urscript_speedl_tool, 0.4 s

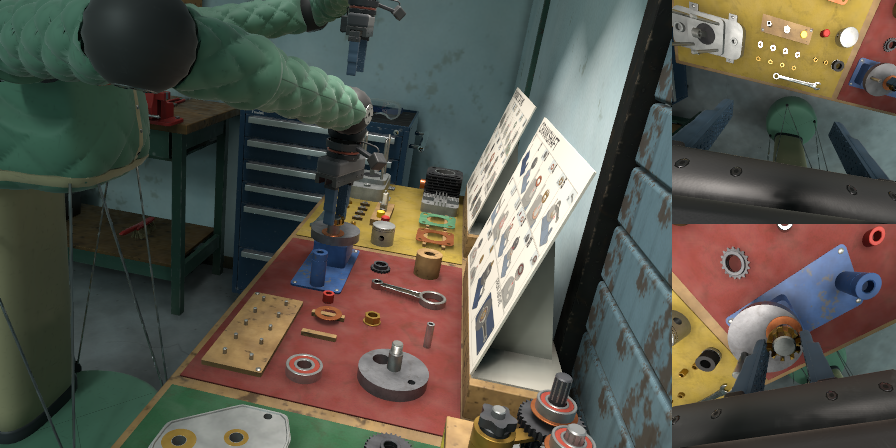R 38 371 1052, -2 100 -1, -50 -2 -86, 37. L 59 113 1376, 0 100 0, -20 0 -98, 110. Base. Camera 475, 4 35 94, 99 -11 0

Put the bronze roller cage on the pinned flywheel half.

speedl(in_tool([0.001, 0.001, 0.022, 0.00, 0.00, 0.00]), a=5) # right
rq_move(179) # right
speedl(in_tool([0.000, 0.000, 0.000, 0.00, 0.00, 0.00]), a=5) # left
rq_move(0) # left
set_base([0.000, 0.000, 0.000])
